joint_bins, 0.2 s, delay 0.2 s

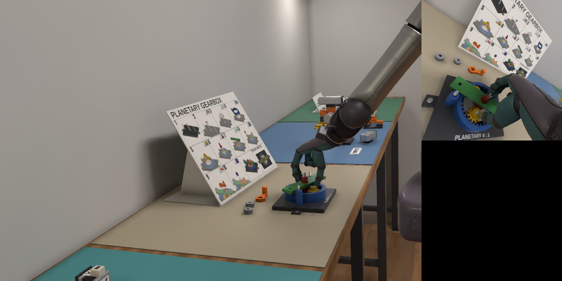R joints 78 38 54 130 31 -21 -63, 457 -171 58, 13 -5 -99, 97 -22 14, 40, tips 15 19 125, 24 74 125, 6 75 125, -10 40 66, -21 39 59. Torso joints 683. Camera -91 1127 467, 54 -82 -20, -84 -53 -8

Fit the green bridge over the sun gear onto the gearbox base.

128 128 128 128 128 128 128 82 128 132 128 128 124 128 128 124 128 128 128 128 128 128 128 128
